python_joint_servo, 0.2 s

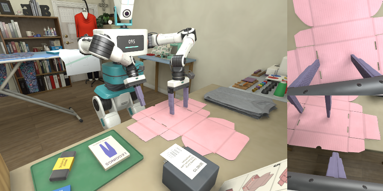R joints 96 15 -118 139 -130 88 -49, 332 -69 806, 49 -1 -87, 0 -100 1, 0. L joints 100 14 -115 86 -86 66 -109, 510 42 808, 13 0 -99, 0 -100 0, 110. Torso joints 301. Base. Camera 944 -595 1213, -69 60 -40, 66 76 0
right.servo_j([1.667, 0.257, -2.057, 2.425, -2.271, 1.530, -0.855])
right.gripper.move(0.000)
left.servo_j([1.740, 0.238, -2.000, 1.501, -1.500, 1.152, -1.905])
left.gripper.move(0.110)
torso.move(0.301)
base.move(0.000, 0.000, 0.000)

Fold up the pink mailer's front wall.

right.servo_j([1.668, 0.260, -2.057, 2.425, -2.270, 1.527, -0.858])
left.servo_j([1.715, 0.224, -2.009, 1.479, -1.521, 1.130, -1.902])
